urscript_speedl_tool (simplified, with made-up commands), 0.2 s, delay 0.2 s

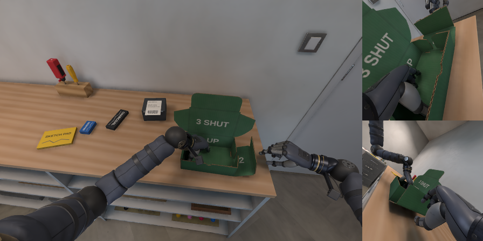R 331 550 347, -63 69 34, -62 -72 32, 25, tips 15 19 125, 15 75 126, 6 43 74, -10 40 65, -22 39 59. L 76 610 390, 0 100 0, -81 0 -59, 72, tips 15 13 122, 15 -105 124, 7 -43 74, -10 -40 66, -21 -39 60. Base. Camera 622, 0 70 71, 100 0 0

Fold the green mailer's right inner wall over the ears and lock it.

right: speedl(in_tool([0.036, 0.036, 0.084, 0.00, 0.00, 0.00]), a=5)
right: rq_move(191)
right: set_thumb([0.000, 0.000, 0.000])
right: set_index([0.000, 0.000, 0.000])
right: set_middle([0.000, 0.000, 0.000])
right: set_ring([0.000, 0.000, 0.000])
right: set_little([0.000, 0.000, 0.000])
left: speedl(in_tool([0.000, 0.000, 0.000, 0.00, 0.00, 0.00]), a=5)
left: rq_move(103)
left: set_thumb([0.000, 0.000, -0.005])
left: set_index([0.000, 0.000, 0.000])
left: set_middle([0.000, 0.000, 0.000])
left: set_ring([0.000, 0.000, 0.000])
left: set_little([0.000, 0.000, 0.000])
set_base([0.000, 0.000, 0.00])
